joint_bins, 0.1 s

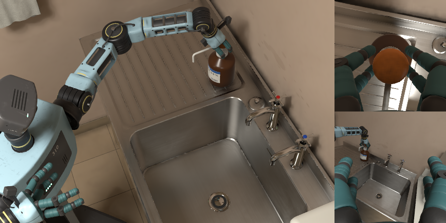R joints 58 55 10 139 -69 67 -86, 297 -112 1394, 41 91 -7, 88 -38 28, 112, tips 19 -66 131, 19 66 131, -19 66 131, -19 -66 131. L joints 0 98 3 65 -96 75 -59, 414 734 1076, 23 33 -91, 82 -57 0, 44, tips 19 30 131, 19 -30 131, -19 -30 131, -19 30 131. Torso joints 713. Camera 812 -456 2416, -29 51 -81, 91 40 -7

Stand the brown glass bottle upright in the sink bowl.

128 128 128 128 128 128 128 255 128 128 128 128 128 128 128 128 128 128 128 128 129 127 127 128 127 127 128 97 128 132 129 128 122 129 128 122 129 128 134 129 128
